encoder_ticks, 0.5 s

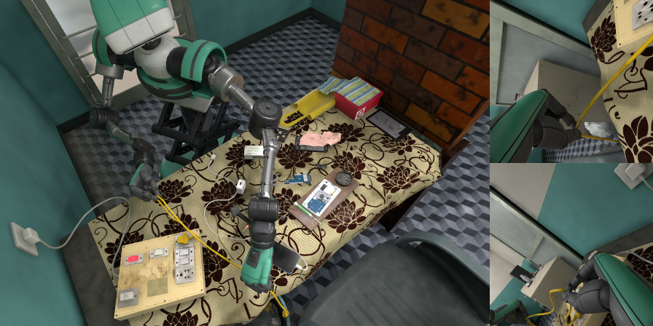R joints 61 2 -70 94 -27 -40 156, 544 268 164, 23 97 0, 97 -23 1, 0, tips 16 41 124, 17 52 126, 6 45 63, -10 43 56, -22 42 51. L joints 90 70 -61 54 76 -54 -37, 629 668 121, 8 43 -90, -98 18 0, 0, tips 16 -38 126, 17 -54 126, 6 -45 62, -10 -43 56, -22 -42 51. Torso joints 133. Camera 799 755 937, -50 -30 -81, -44 90 -7
2738,2075,1252,3115,1735,1598,3823,0,16,41,124,17,52,126,6,45,63,-10,43,56,-22,42,51,3071,2842,1356,2661,2912,1435,1627,0,16,-38,126,17,-54,126,6,-45,62,-10,-43,56,-22,-42,51,133

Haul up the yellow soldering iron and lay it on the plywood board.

2781,2037,1255,3068,1788,1608,3795,0,19,68,112,22,26,112,6,45,63,-10,43,56,-21,41,51,3184,2843,1340,2646,2869,1359,1598,0,17,-64,116,20,-31,116,6,-45,62,-10,-44,55,-21,-42,51,134
